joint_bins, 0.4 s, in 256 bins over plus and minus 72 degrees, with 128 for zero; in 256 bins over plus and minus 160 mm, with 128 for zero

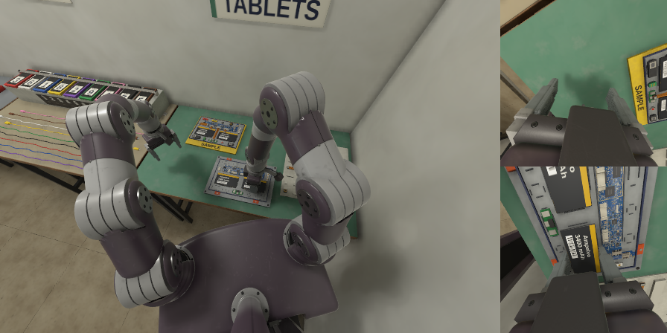R joints -17 16 32 119 0 13 -46, 331 -105 38, 0 0 -100, 90 -44 0, 55. L joints 6 41 17 73 0 49 23, 546 243 87, 1 0 -100, 50 -87 1, 94. Torso joints 682. Base. Camera 10 -14 723, 51 -11 -85, -21 -98 0

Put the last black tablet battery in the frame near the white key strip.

128 130 129 127 128 126 128 128 128 128 128 128 128 128 128 255 128 128 128 128
